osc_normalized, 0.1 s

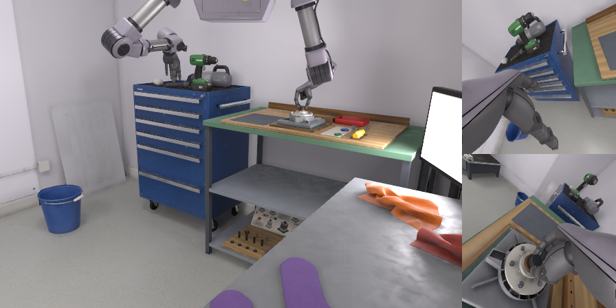R 422 -270 953, 0 0 -100, 42 91 0, 19, tips 14 29 124, 22 65 125, 5 62 125, -12 42 56, -28 40 51. L 320 360 1078, 0 0 -100, -99 -17 0, 96, tips 15 12 123, 26 -105 124, 5 -106 125, -16 -106 122, -40 -102 103. Base. Camera -1440 -279 1243, 94 19 -29, 20 -98 1

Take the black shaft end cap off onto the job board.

[-0.002, 0.000, 0.021, 0.000, 0.000, 0.000, 0.92, 0.000, 0.000, 0.000, 0.000, 0.000, 0.000, 0.000, 0.000, 0.000, 0.000, 0.000, 0.000, 0.000, 0.000, 0.000, 0.000, 0.000, 0.000, 0.000, 0.000, 0.000, -1.00, 0.000, 0.000, 0.000, 0.000, 0.000, 0.000, 0.000, 0.000, 0.000, 0.000, 0.000, 0.000, 0.000, 0.000, 0.000, 0.000, 0.000, 0.000]
